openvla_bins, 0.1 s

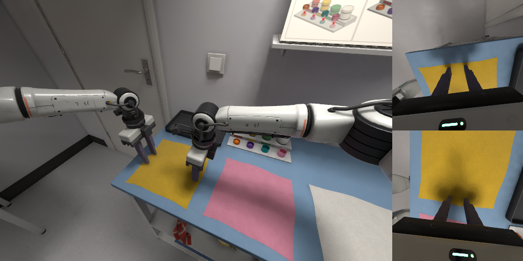R 6 158 526, -8 74 66, 37 -60 71, 39. L -194 107 587, 8 78 62, 38 -59 71, 40. Base. Head 8 40. Camera 479, 0 -77 -64

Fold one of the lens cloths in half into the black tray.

128 129 129 128 128 128 77 128 130 129 128 128 128 80 128 128 128 128 128
